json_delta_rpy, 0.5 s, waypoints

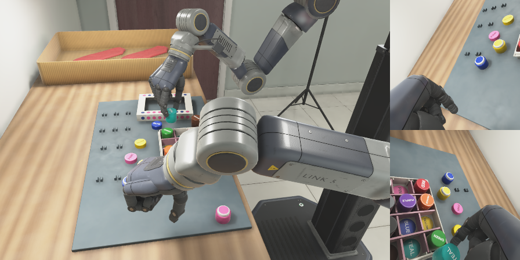R 529 -49 90, 0 0 -100, 71 71 0, 14, tips 15 27 124, 16 68 125, 6 44 63, -10 42 57, -22 41 51. L 583 305 111, 0 -1 -100, -76 65 0, 24, tips 15 -20 124, 15 -74 125, 7 -44 74, -10 -41 66, -21 -39 60. Base. Camera 591 648 513, -15 -80 -57, -99 17 3

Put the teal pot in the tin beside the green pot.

{"right": {"position": {"x": -25.3, "y": 34.0, "z": -7.4}, "rotation": {"roll": -0.3, "pitch": 0.4, "yaw": -0.5}, "grip": 0.00, "thumb": {"thumb_x": 0.9, "thumb_y": 11.7, "thumb_z": -2.7}, "index": {"index_x": 1.3, "index_y": -11.5, "index_z": -2.8}, "middle": {"middle_x": 0.0, "middle_y": 0.2, "middle_z": -0.4}, "ring": {"ring_x": -0.1, "ring_y": 0.3, "ring_z": -0.2}, "little": {"little_x": 0.5, "little_y": -0.6, "little_z": 0.4}}, "left": {"position": {"x": -0.1, "y": -0.6, "z": 0.1}, "grip": 0.24, "thumb": {"thumb_x": -0.8, "thumb_y": -0.2, "thumb_z": 0.0}, "index": {"index_x": -0.1, "index_y": 0.6, "index_z": 0.0}, "middle": {"middle_x": -0.1, "middle_y": -0.3, "middle_z": -0.9}, "ring": {"ring_x": 0.0, "ring_y": 0.0, "ring_z": -0.6}, "little": {"little_x": 0.3, "little_y": 0.1, "little_z": 0.0}}, "base": {"forward": -0.1, "left": 0.1, "turn_left": 0.0}}
